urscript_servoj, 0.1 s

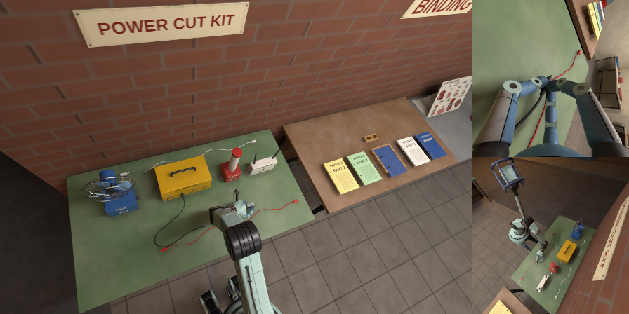R joints 6 38 112 99 -58 37, 416 -264 48, -3 -85 -53, -89 -22 40, 3, tips 0 -14 146, 2 1 140, -10 8 146. Torso joints 240. Base. Camera 232 159 1256, 35 -35 -87, -45 -88 17
servoj([0.1086, 0.6596, 1.9493, 1.7359, -1.0168, 0.6409])
rq_move(249)
set_thumb([0.000, -0.014, 0.146])
set_index([0.002, 0.001, 0.140])
set_middle([-0.010, 0.008, 0.146])
set_torso([0.240])
set_base([0.000, 0.000, 0.0000])

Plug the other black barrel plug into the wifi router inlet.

servoj([0.1489, 0.5798, 2.0475, 1.5510, -0.9444, 0.6653])
rq_move(254)
set_thumb([0.000, 0.003, 0.136])
set_index([-0.008, -0.004, 0.133])
set_middle([0.008, -0.010, 0.131])
